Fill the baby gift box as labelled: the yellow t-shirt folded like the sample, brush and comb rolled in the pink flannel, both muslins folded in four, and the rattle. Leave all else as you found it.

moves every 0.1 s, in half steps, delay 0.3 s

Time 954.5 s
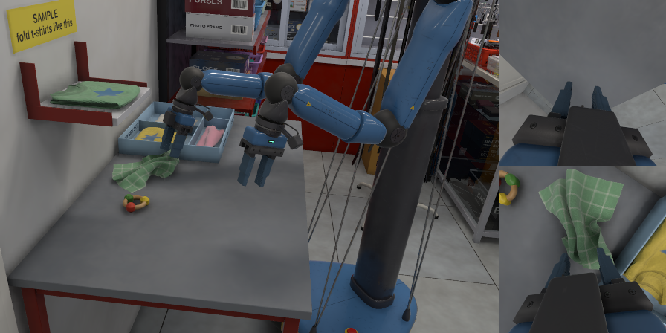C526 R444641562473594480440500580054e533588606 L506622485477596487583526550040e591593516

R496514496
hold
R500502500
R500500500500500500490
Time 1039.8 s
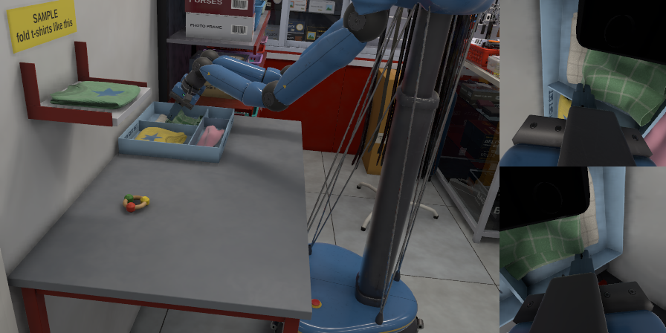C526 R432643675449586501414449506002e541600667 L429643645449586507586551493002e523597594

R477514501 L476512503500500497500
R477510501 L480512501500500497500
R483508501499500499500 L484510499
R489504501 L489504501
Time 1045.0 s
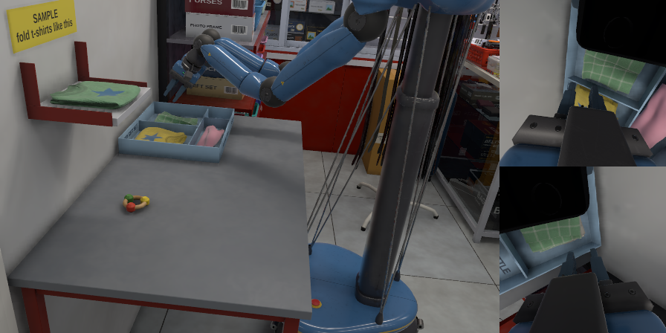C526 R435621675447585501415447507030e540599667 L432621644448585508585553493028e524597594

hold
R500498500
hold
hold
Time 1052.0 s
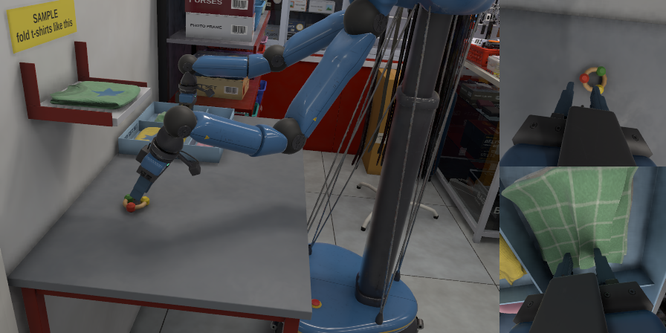C526 R446652655499600500508500600042e526583658 L437640496454588509520500598034e531607530

hold
R500502503500500500504
R502502504500500500508
R502502504
R502502504500500500505
R502502507
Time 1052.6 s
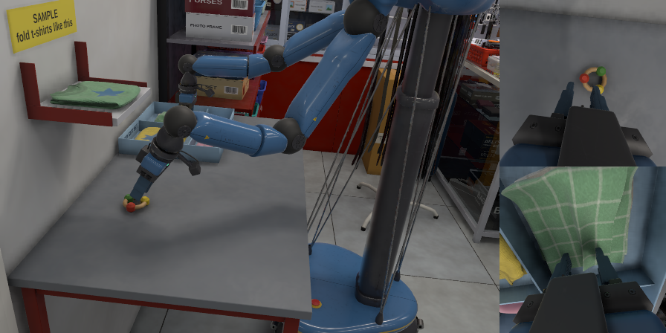C526 R446652655499600500508500600049e526583658 L437640496454588509520500598034e531607530

R502502507500500500504
hold
R502502504500500500504
R500502506
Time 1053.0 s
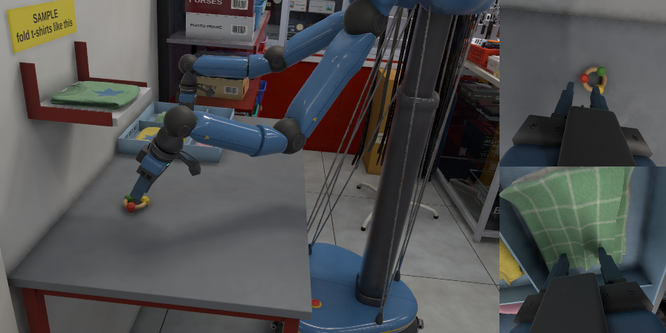C526 R446652656499600500508500600061e526584658 L437640496454588509520500598034e531607530

R500502506500500500504
R502502507
hold
R502502504
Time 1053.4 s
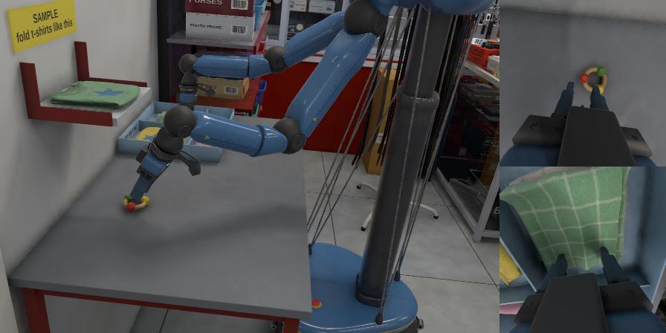C526 R446652657499600500508500600065e526584659 L437640496454588509520500598034e531607530

hold
hold
hold
hold
hold
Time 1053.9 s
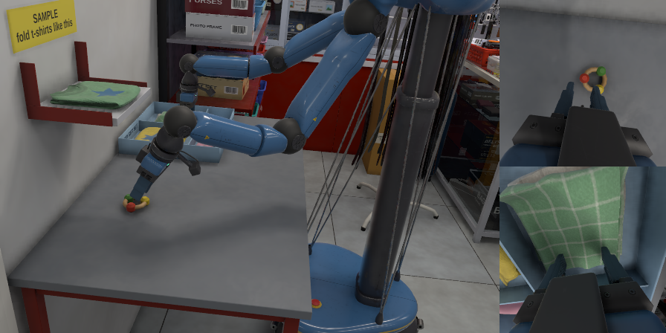C526 R447652657499600500508500600069e527584659 L437640496454588509520500598034e531607530

R500496503
R500490503
R501488501
R500484500
R496482499500500503500
R492482500500500506500
R484484499502500513500
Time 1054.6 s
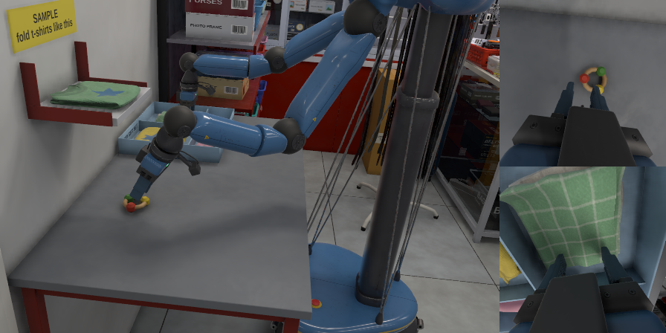C526 R447651658499600500508500600069e527585659 L437640496454588509520500598034e531607530

R479484500502500518500
R473482500501500523500
R467482500501500525503
R467482500501500525500
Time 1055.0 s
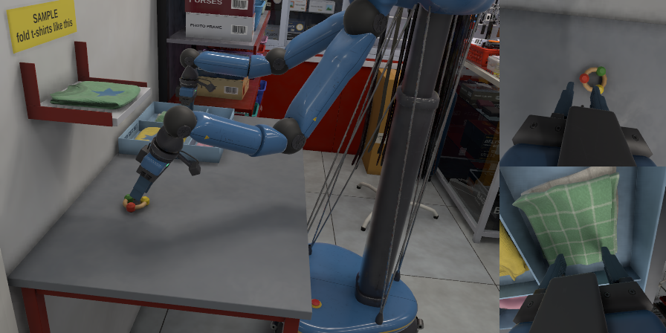C526 R444647658492600501508500600069e529588659 L437640496454588509520500598034e531607530

R469482499501500525500
R469484499501500525500
R472486499503500524500
R479488500502500518500
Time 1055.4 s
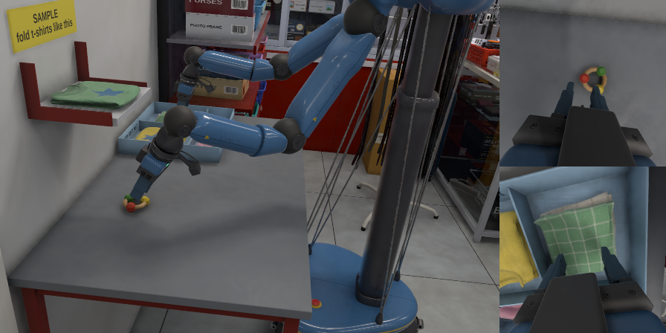C526 R437643658473596502508500600072e533592659 L437640496454588509520500598034e531607530

R484490499501500514500
hold
hold
hold
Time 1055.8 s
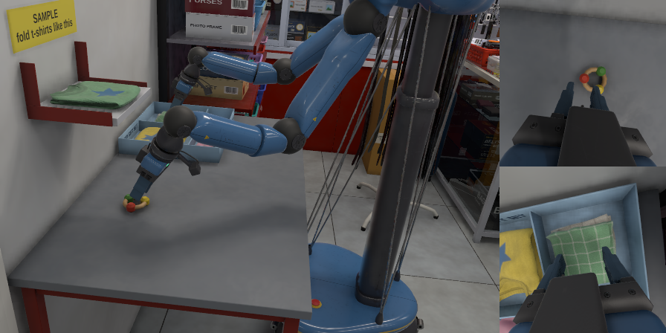C526 R432640658459591503508500600072e535594658 L437640496454588509520500598034e531607530

R487504502500500503500
R475508501502500507500
R468510503500500508500
R466512502500500508500
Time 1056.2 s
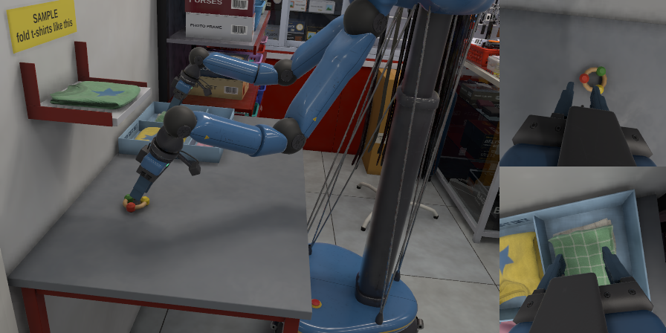C526 R431639658457590503508500600072e536595658 L437640496454588509520500598034e531607530

R468510503500500508500
R472512501500500508500
R479512502
R486512501502500504500
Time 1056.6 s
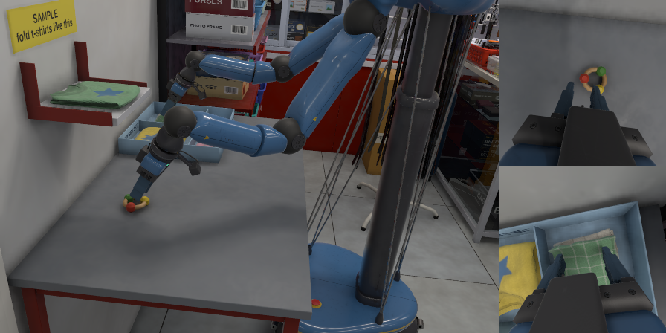C526 R423642658451587504508500600072e531590658 L437640496454588509520500598034e531607530

R489512501500500506500
R492514500
R490512502500500503500
R492510500
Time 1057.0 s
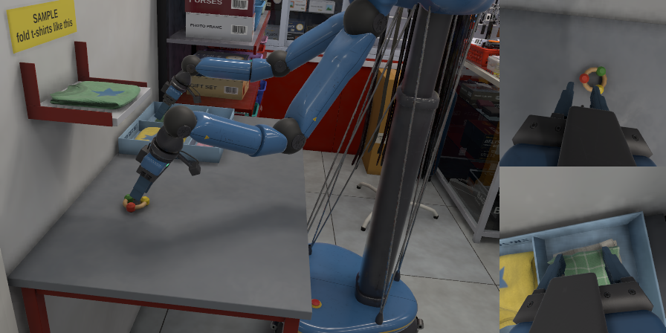C526 R419645659448585505508500600072e529587658 L437640496454588509520500598034e531607530

R497510500
R497510500
R496510502
R496508502
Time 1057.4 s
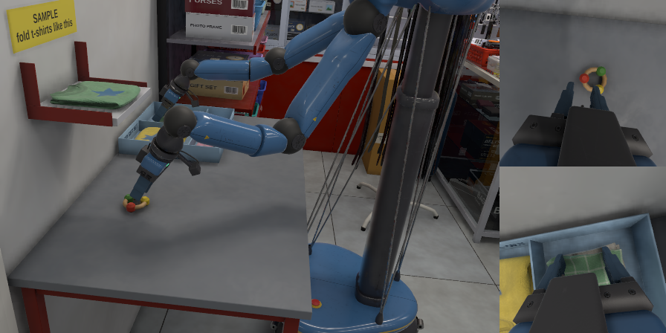C526 R417648659446584504508500600072e527585658 L437640496454588509520500598034e531607530

R500508500
R499504499
hold
R500504500
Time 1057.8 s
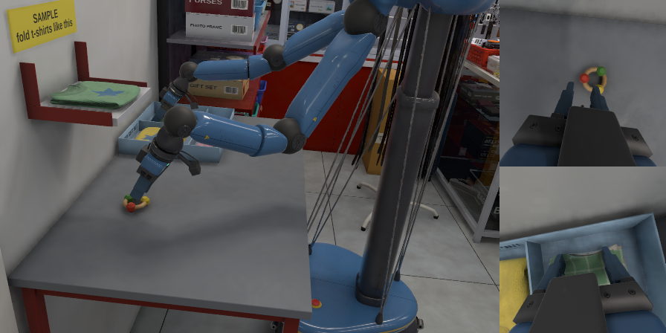C526 R416650659446584505508500600072e525582658 L437640496454588509520500598034e531607530

hold
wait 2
R500500500
R501496499
R503490500
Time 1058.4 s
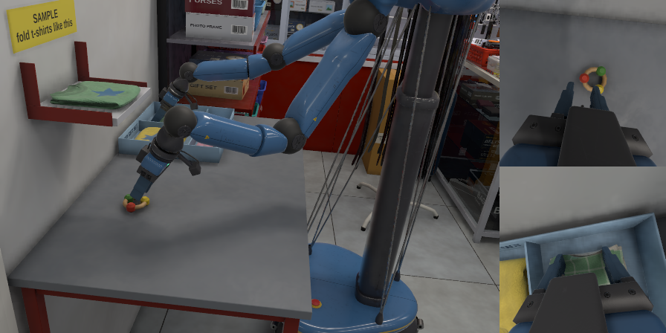C526 R416650659446584505508500600072e525581658 L437640496454588509520500598034e531607530

R503486500
R503484500
R503482500
R506478500
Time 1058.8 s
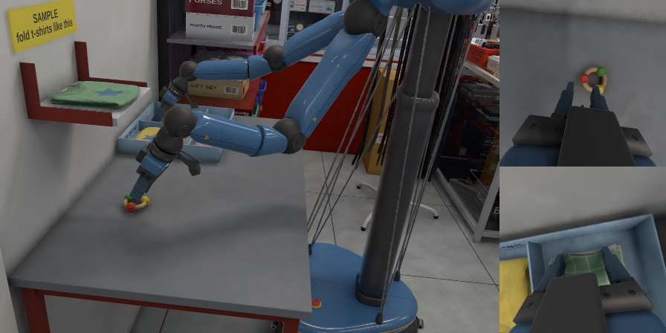C526 R416648659446584505508500600072e526583658 L437640496454588509520500598034e531607530

R513478501
R523476502500500497500
R530470503500500494500
R536468505498500493500
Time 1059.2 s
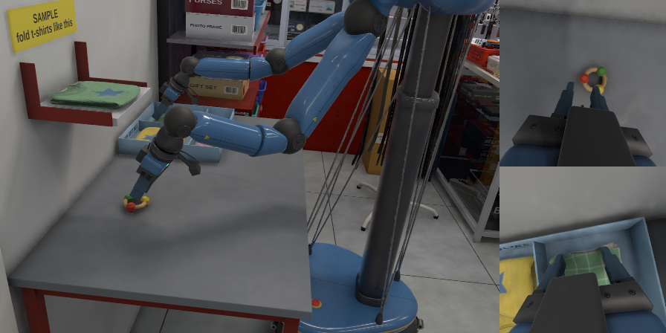C526 R418644659446584505508500600072e529587658 L437640496454588509520500598034e531607530

R541468505500500492500
R544468505500500492500
R543470504500500492500
R538474505
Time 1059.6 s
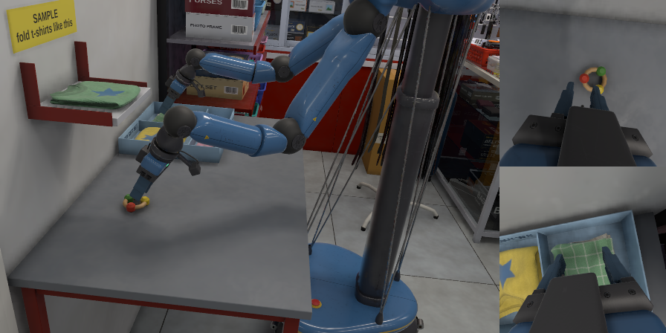C526 R425637660450587504508500600072e534594659 L437640496454588509520500598034e531607530

R536476505500500494500
R530480506500500494500
R521484503500500494500
R511492502
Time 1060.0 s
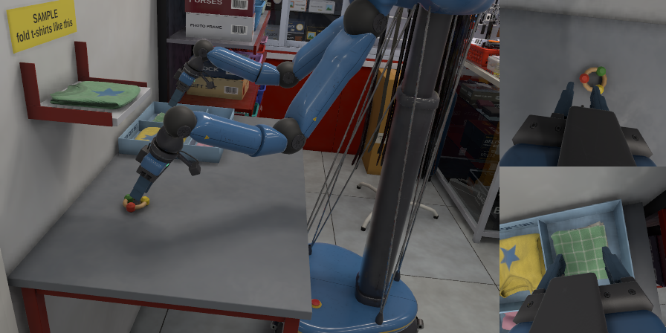C526 R433631660454588504508500600072e538597659 L437640496454588509520500598034e531607530

hold
R500500500
hold
R503498500
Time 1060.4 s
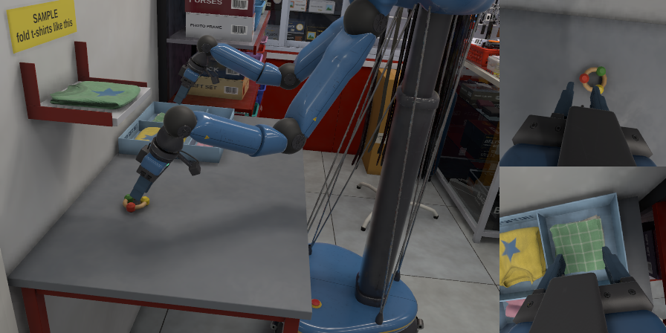C526 R437629661456590504508500600072e539599660 L437640496454588509520500598034e531607530

R517496505
R534494510500500503503 L500500500
R546490512 L499502501
R554488512500500500504 L499502501
R559488513500500500500 L499502501
R564488515500500503500 L497502500
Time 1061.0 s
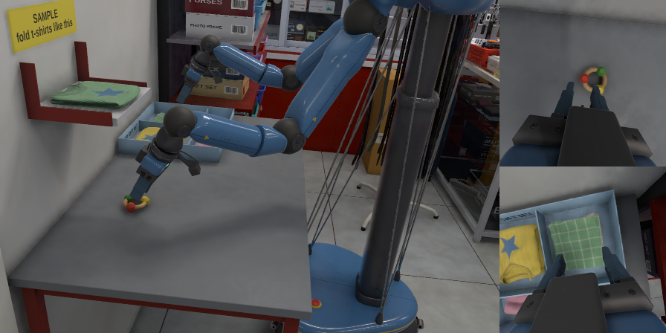C526 R441628662456589504508500600072e543602660 L437640496454588509520500598034e531607530

R567488518 L497504500
R570488518500500503503 L499504501
R570490518 L497504503
R570492518 L497504503500498500500
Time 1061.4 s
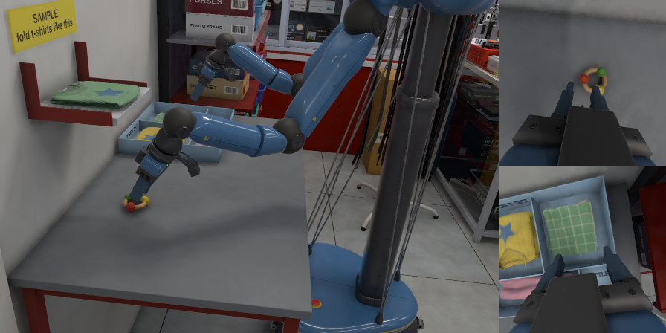C526 R456625665454589504508500600076e555611662 L436641496454588509520500598034e530607530

R569494517501500501500 L499504501
R566496517500500503500 L499504501
R566500517 L496504502
R566504517500500503500 L496502502
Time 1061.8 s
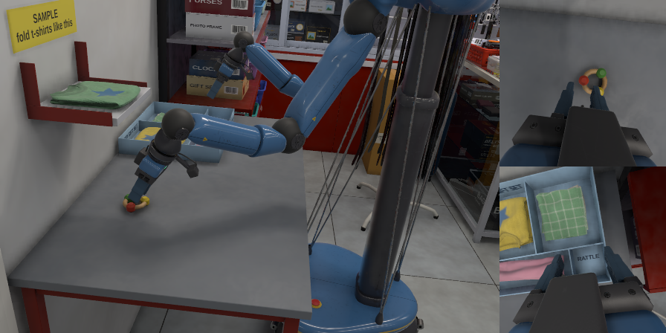C526 R470623669453588504508500600079e564615663 L435642497454588509520500598034e530607530

R569510517 L499502501
R573514518 L499504501
R575516519501502501500 L497504500
R573516518500502503500 L497504500
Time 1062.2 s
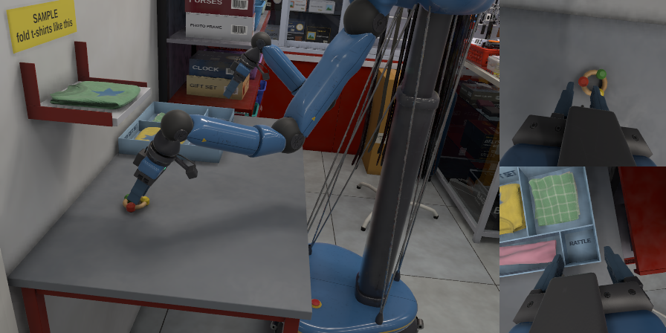C526 R484623672450587504508500600079e577620663 L435643497454588509519500598034e530607530

R570518518500500503500 L499502501
R567518518 L499502501500498500500
R560516514 L499502501
R553516513500500503500 L499504501
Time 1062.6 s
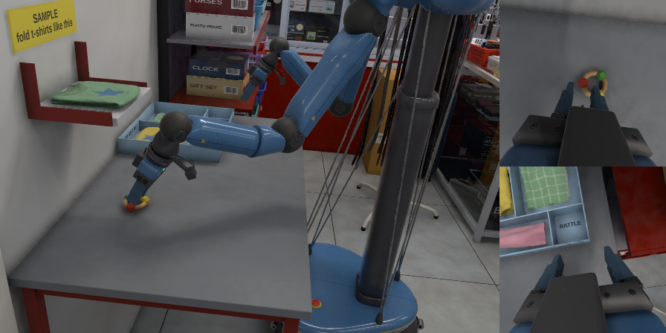C526 R503627677449586504508500600079e599623661 L434644497454588509519500598034e530607530

R543512512
R533508508
R519506503 L499500499
hold
